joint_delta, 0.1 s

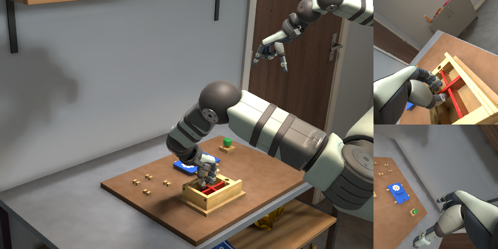R joints 159 45 58 106 77 -19 -33, 470 -251 364, 0 0 -100, 100 0 0, 61, tips 13 -11 103, 13 89 104, 5 36 63, -8 34 55. L joints 115 11 25 84 -20 -34 -79, 510 13 64, -3 -11 -99, 5 99 -11, 16, tips 13 -25 104, 20 -54 106, 5 -53 106, -8 -34 55. Torso joints 735. Base. Camera -125 1116 771, 50 -78 -38, -83 -56 4

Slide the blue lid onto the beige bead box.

Rt500500500i500500500m500500500r500500501 L534510494548500518496501t500500500i500500500m500500500r500500500 B500500500
